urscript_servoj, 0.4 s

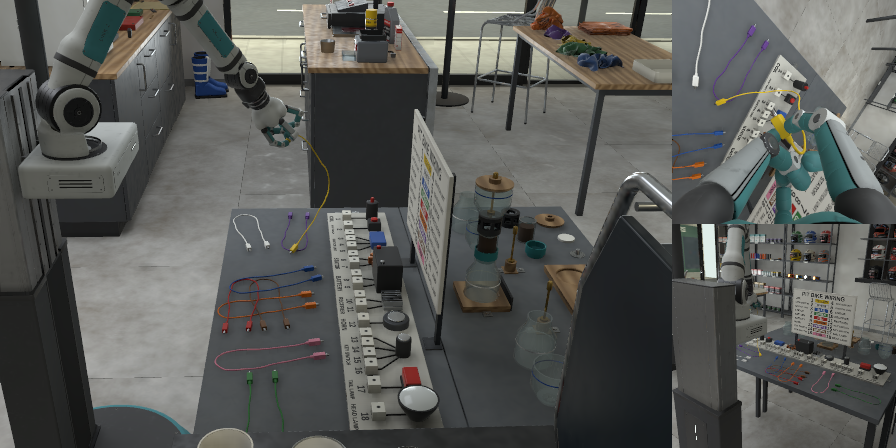R joints -35 25 118 -12 2 65, 554 350 325, 47 33 -82, 86 -37 35, 38, tips 0 28 100, 12 -3 142, 16 21 108, -16 21 108, -12 -2 142. Torso joints 861. Base. Camera 561 -1636 1022, 6 90 -44, 100 -6 2
servoj([-0.6177, 0.4384, 2.0571, -0.2105, 0.0347, 1.1364])
rq_move(193)
set_thumb([0.000, 0.028, 0.100])
set_index([0.012, -0.003, 0.142])
set_middle([0.016, 0.021, 0.108])
set_ring([-0.016, 0.021, 0.108])
set_little([-0.012, -0.002, 0.142])
set_torso([0.861])
set_base([0.000, 0.000, 0.0000])

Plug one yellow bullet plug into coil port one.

servoj([-0.6133, 0.4837, 2.0317, -0.2311, -0.0064, 1.1365])
set_index([0.000, -0.002, 0.135])
set_middle([0.016, 0.022, 0.109])
set_ring([-0.016, 0.022, 0.109])
set_little([0.000, -0.002, 0.136])
set_base([0.000, 0.000, 0.0001])
